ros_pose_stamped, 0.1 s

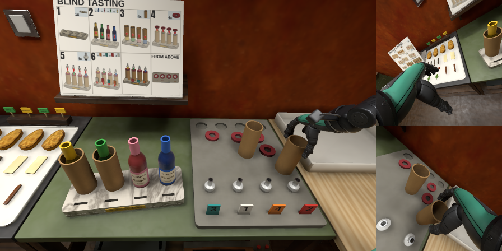R 389 -521 142, 1 1 -100, 96 -26 1, 74, tips 14 2 124, 24 91 126, 7 91 125, -10 40 66, -22 39 59. L 431 369 242, 0 0 -100, -100 0 0, 96, tips 15 12 123, 21 -106 124, 4 -106 125, -13 -107 122, -28 -104 102. Base. Head -22 33. Camera 124 -33 539, 72 -31 -62, -37 -93 3
right_pose: {position: {x: 0.3886, y: -0.5214, z: 0.1422}, orientation: {x: -0.795, y: -0.607, z: -0.008, w: 0.002}}
right_gripper: {position: 0.0743}
right_thumb: {thumb_x: 0.0144, thumb_y: 0.0019, thumb_z: 0.1244}
right_index: {index_x: 0.0238, index_y: 0.0915, index_z: 0.1257}
right_middle: {middle_x: 0.0066, middle_y: 0.0911, middle_z: 0.1254}
right_ring: {ring_x: -0.0096, ring_y: 0.0400, ring_z: 0.0656}
right_little: {little_x: -0.0216, little_y: 0.0390, little_z: 0.0593}
left_pose: {position: {x: 0.4306, y: 0.3693, z: 0.2419}, orientation: {x: -0.707, y: 0.707, z: 0.000, w: 0.000}}
left_gripper: {position: 0.0960}
left_thumb: {thumb_x: 0.0151, thumb_y: 0.0120, thumb_z: 0.1231}
left_index: {index_x: 0.0211, index_y: -0.1057, index_z: 0.1242}
left_middle: {middle_x: 0.0040, middle_y: -0.1062, middle_z: 0.1253}
left_ring: {ring_x: -0.0125, ring_y: -0.1069, ring_z: 0.1215}
left_little: {little_x: -0.0281, little_y: -0.1044, little_z: 0.1022}
base: {forward: 0.0000, left: 0.0000, turn_left: 0.000}
head: {pan: -0.376, tilt: 0.580}

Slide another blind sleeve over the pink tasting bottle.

right_pose: {position: {x: 0.3896, y: -0.5218, z: 0.1439}, orientation: {x: -0.795, y: -0.607, z: -0.008, w: 0.001}}
right_gripper: {position: 0.0637}
right_thumb: {thumb_x: 0.0154, thumb_y: 0.0099, thumb_z: 0.1244}
right_index: {index_x: 0.0238, index_y: 0.0845, index_z: 0.1257}
right_middle: {middle_x: 0.0066, middle_y: 0.0831, middle_z: 0.1254}
right_ring: {ring_x: -0.0096, ring_y: 0.0400, ring_z: 0.0655}
right_little: {little_x: -0.0214, little_y: 0.0391, little_z: 0.0588}
left_pose: {position: {x: 0.4308, y: 0.3693, z: 0.2417}, orientation: {x: -0.707, y: 0.707, z: 0.000, w: 0.000}}
base: {forward: 0.0001, left: 0.0000, turn_left: 0.000}
head: {pan: -0.374, tilt: 0.578}
